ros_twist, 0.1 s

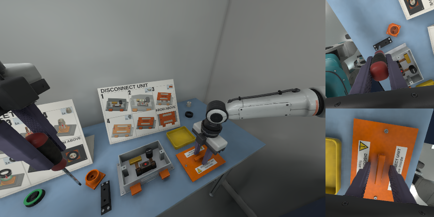R 418 -227 874, 0 0 -100, -95 -30 0, 42. L 319 199 1138, 1 -1 -100, 100 -4 1, 29. Base. Camera 158 -12 1344, 82 -12 -57, -14 -99 0

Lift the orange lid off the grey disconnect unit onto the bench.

right_twist: {linear: {x: 0.004, y: -0.007, z: 0.029}, angular: {x: 0.00, y: 0.00, z: 0.00}}
right_gripper: {position: 0.042}
left_twist: {linear: {x: 0.000, y: 0.000, z: 0.000}, angular: {x: 0.00, y: 0.00, z: 0.00}}
left_gripper: {position: 0.000}
cmd_vel: {linear: {x: 0.000, y: 0.000}, angular: {z: 0.00}}
